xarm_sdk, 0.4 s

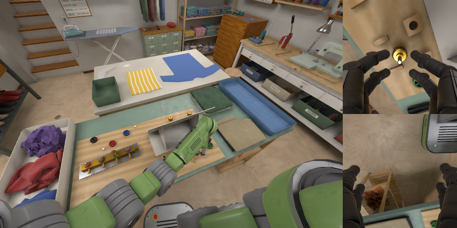R 106 -497 159, 0 0 -100, 0 100 0, 126, tips 18 -74 147, 18 74 147, -18 74 147, -18 -74 147. L 434 -214 82, 0 0 -100, 98 -19 -1, 33, tips 19 24 147, 18 -25 147, -18 -25 147, -18 25 147. Base. Camera 109 -11 825, 64 -6 -76, -10 -99 0
right.set_servo_cartesian([106.1, -497.4, 158.8, -180.0, -0.1, 180.0])
right.set_gripper_position(850)
right.move_thumb(18.4, -73.8, 146.7)
right.move_index(18.4, 73.7, 146.7)
right.move_middle(-18.4, 73.7, 146.7)
right.move_ring(-18.4, -73.7, 146.7)
left.set_servo_cartesian([433.5, -214.2, 81.6, -179.7, -0.1, 79.0])
left.set_gripper_position(223)
left.move_thumb(18.7, 24.4, 146.6)
left.move_index(18.4, -24.6, 146.8)
left.move_middle(-18.4, -24.7, 146.8)
left.move_ring(-18.4, 24.9, 146.7)
base.move(0.0, 0.0, 0.0)

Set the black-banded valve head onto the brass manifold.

right.set_servo_cartesian([106.1, -497.1, 158.3, -180.0, -0.1, 180.0])
right.move_index(18.4, 73.6, 146.7)
right.move_middle(-18.4, 73.6, 146.7)
right.move_ring(-18.4, -73.6, 146.7)
left.set_servo_cartesian([432.9, -214.4, 44.1, -179.8, -0.1, 79.0])
left.set_gripper_position(222)
left.move_thumb(18.8, 24.3, 146.6)
left.move_index(18.4, -25.1, 147.0)
left.move_middle(-18.4, -24.9, 146.7)
left.move_ring(-18.4, 25.4, 146.6)
base.move(0.2, 0.0, 0.0)
